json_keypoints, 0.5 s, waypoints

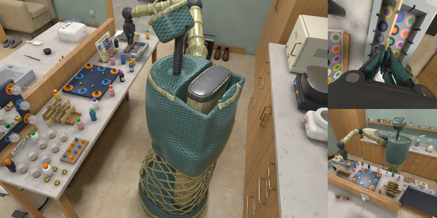R 788 -402 110, 2 -2 -100, -93 -38 -1, 3. Base. Camera -458 755 1015, 43 -57 -70, -78 -63 2
{"arm": {"points": [786.3, -400.4, 229.6, 799.2, -398.0, 109.7, 777.7, -406.8, 109.5]}, "base": [0.0, 0.0, 0.000]}

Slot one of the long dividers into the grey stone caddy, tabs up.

{"arm": {"points": [784.4, -398.1, 216.1, 794.8, -397.1, 96.1, 776.0, -404.9, 96.1]}}
